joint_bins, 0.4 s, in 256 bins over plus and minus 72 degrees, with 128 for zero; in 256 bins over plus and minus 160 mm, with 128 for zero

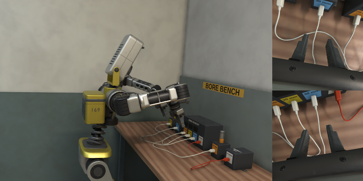R joints 106 15 -106 96 -101 73 -96, 502 -7 146, 42 0 -91, 1 -100 0, 36. L joints 113 55 -116 111 -101 65 -121, 502 244 147, 43 0 -90, 0 -100 0, 36. Torso joints 414. Base. Camera -291 -1436 560, 31 94 -13, 95 -31 6

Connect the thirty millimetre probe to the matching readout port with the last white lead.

128 128 128 129 128 128 129 84 128 128 128 128 128 128 128 84 128 128 128 128
